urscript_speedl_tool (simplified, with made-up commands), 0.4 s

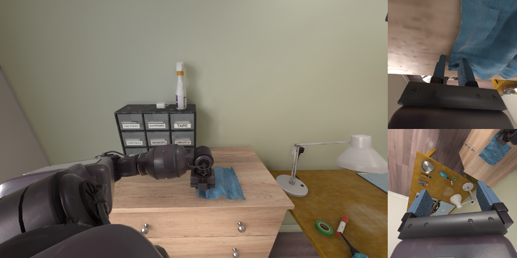R 284 -68 177, 0 100 0, -66 0 75, 94. L 37 478 429, 1 100 0, 100 -1 -5, 28. Camera 498, 0 40 91, 100 0 0

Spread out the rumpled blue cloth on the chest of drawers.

right: speedl(in_tool([0.000, 0.000, 0.000, 0.00, 0.00, 0.00]), a=5)
right: rq_move(0)
left: speedl(in_tool([0.000, 0.000, 0.022, 0.00, 0.00, 0.00]), a=5)
left: rq_move(178)
